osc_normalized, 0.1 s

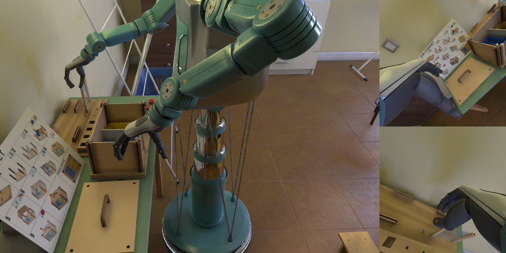R 548 -325 920, 9 20 -98, 94 -33 2, 25, tips 15 26 124, 24 66 126, 6 66 125. L 293 379 1041, 0 1 -100, -97 26 0, 96, tips 15 12 123, 21 -106 124, 4 -106 125. Base. Camera 300 1061 1597, -16 -81 -57, -98 20 -1

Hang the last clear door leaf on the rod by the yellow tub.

[-0.026, -0.106, -0.016, 0.059, -0.004, 0.076, 0.48, 0.000, 0.000, 0.000, 0.000, 0.000, 0.000, 0.000, 0.000, 0.000, 0.000, 0.000, 0.000, 0.000, 0.000, 0.000, -1.00, 0.000, 0.000, 0.000, 0.000, 0.000, 0.000, 0.000, 0.000, 0.000, 0.000, 0.000, 0.000]
